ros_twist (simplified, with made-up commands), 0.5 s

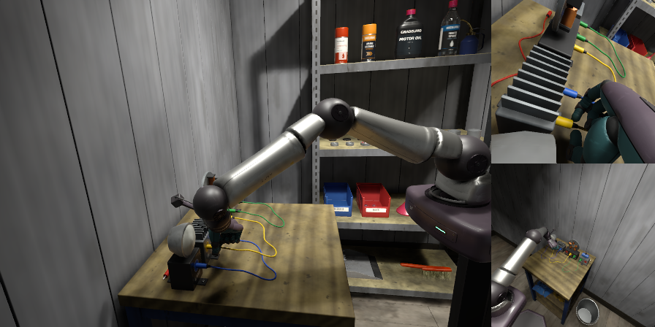R 696 -28 40, 19 -8 -98, -40 -91 0, 3, tips 12 34 105, 18 59 108, 7 44 65, -10 42 58, -22 41 53. Base. Camera 624 691 498, -3 -96 -29, -100 5 -7

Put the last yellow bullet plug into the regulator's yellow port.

twist: {linear: {x: 0.001, y: 0.000, z: 0.000}, angular: {x: 0.00, y: 0.00, z: 0.00}}
gripper: {position: 0.000}
thumb: {thumb_x: 0.002, thumb_y: -0.003, thumb_z: 0.001}
index: {index_x: 0.001, index_y: -0.003, index_z: -0.001}
middle: {middle_x: 0.000, middle_y: 0.000, middle_z: 0.000}
ring: {ring_x: 0.000, ring_y: 0.000, ring_z: 0.000}
little: {little_x: 0.000, little_y: 0.000, little_z: 0.000}
cmd_vel: {linear: {x: -0.001, y: 0.000}, angular: {z: 0.000}}
